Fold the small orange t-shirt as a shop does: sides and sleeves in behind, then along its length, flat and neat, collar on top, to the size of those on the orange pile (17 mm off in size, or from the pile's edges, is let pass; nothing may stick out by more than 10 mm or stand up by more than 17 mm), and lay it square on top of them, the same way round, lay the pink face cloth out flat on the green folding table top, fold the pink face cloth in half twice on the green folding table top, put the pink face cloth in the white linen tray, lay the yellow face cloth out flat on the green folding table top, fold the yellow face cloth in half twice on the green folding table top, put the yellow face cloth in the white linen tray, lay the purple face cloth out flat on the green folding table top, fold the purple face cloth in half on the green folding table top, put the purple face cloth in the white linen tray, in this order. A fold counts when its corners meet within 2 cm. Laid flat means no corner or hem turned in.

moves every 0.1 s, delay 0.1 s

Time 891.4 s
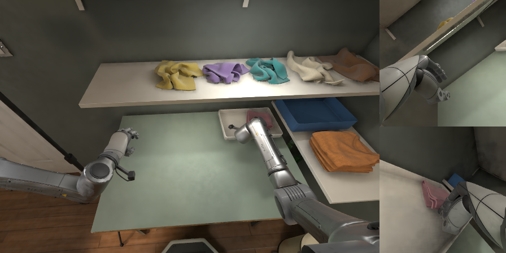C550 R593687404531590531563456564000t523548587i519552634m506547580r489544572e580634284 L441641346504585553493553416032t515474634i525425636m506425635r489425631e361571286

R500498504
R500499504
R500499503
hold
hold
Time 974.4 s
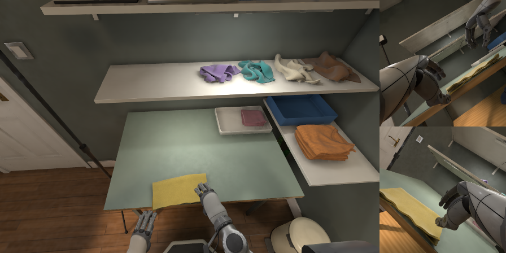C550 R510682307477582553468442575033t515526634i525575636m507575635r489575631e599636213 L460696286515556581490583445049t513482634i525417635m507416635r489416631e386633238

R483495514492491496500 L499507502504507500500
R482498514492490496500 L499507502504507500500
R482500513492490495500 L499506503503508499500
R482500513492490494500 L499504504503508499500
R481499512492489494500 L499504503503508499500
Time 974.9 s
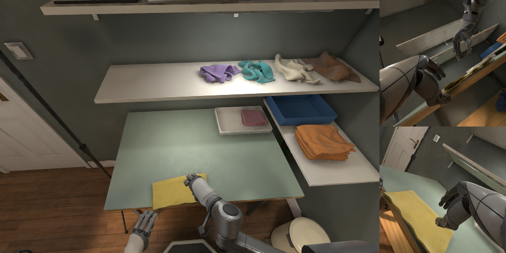C550 R499681315477591534448459575033t515526634i525575636m507575635r489575631e600639233 L459700287529549582484587454049t513482634i525417635m507416635r489415631e387633243

R481499511492488494500 L499504503503508499500
R480500511493488494500 L499504503503508498500
R479500511493489494500 L500503503503507498500
R479500510493489493500 L500503504503507499500
R478500509494488493500e486484558 L500502505502506499500
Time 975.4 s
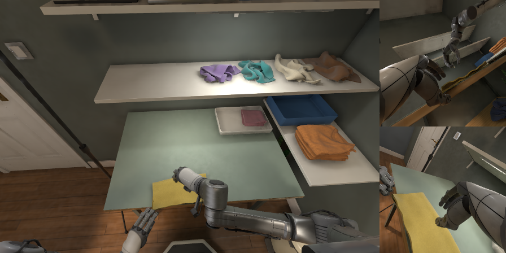C550 R488682321482597517429476566033t515526634i525575636m507575635r489575631e599635265 L459702289542543580480590462049t513482634i525417635m507416635r489415631e389633248

R477500508494488494500e483482554 L500502505501504499500
R477501507494489493500e479483549 L500501505501503500500
R476501505495489493500e474483545 L501501504501502500500
R471502504495488492500 L501501505
R468504504495487490500 L502500506
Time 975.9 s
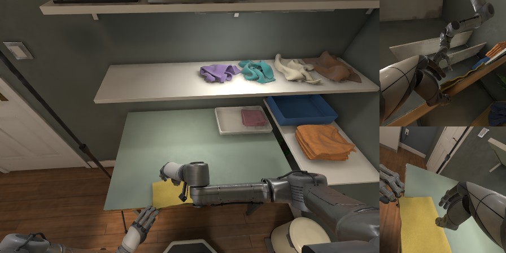C550 R475684324494600504414493550033t515526634i525575636m507575635r489575631e588627292 L460704292548541578479591465049t513482634i525417635m507416635r489415631e390633251

R465506503495487490500 L504500506
R464507503496487490500 L504500507
R469510502497488491500 L505499508
R476512501497491494500 L505499509
R487513500498495497500 L505499508
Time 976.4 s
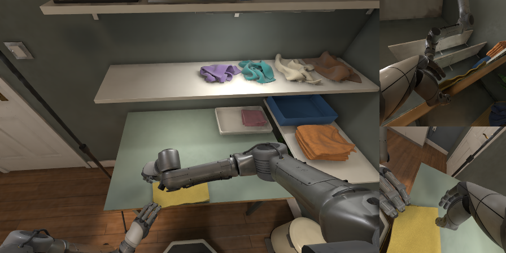C550 R459689325512599497405512529033t515526634i525575636m507575635r489575631e563616312 L461704295548541578479591465049t513482634i525417635m507416635r489415631e392633253

R496513499 L504498506
R500514498 L503496505
R501513499 L502496504
R501507499 L501497502
hold
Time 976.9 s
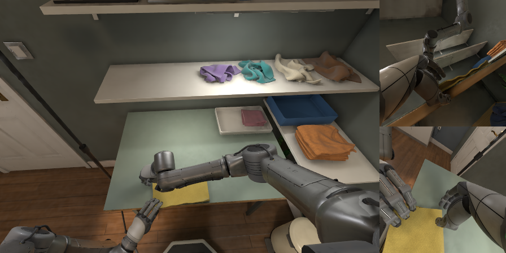C550 R456697326515599496404515525033t515526634i525575636m507575635r489575631e556617311 L463703300548541578479591465049t513482634i525417635m507416635r489415631e392633256

hold
hold
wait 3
R502498499
hold
hold
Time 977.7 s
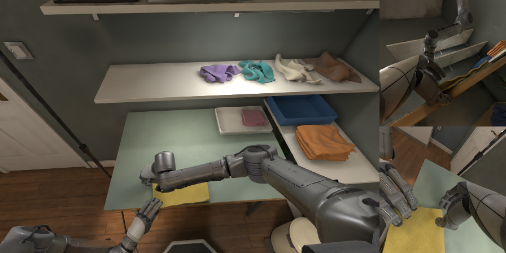C550 R456697325515599496404515525033t515526634i525575636m507575635r489575631e556618311 L463703300548541578479591465049t513482634i525417635m507416635r489415631e392632256

hold
R501500499 L501496499
R501501498 L500492499
R501502497 L499491500
R501502496501500501500 L500491500
R501502496e501500500 L500491500
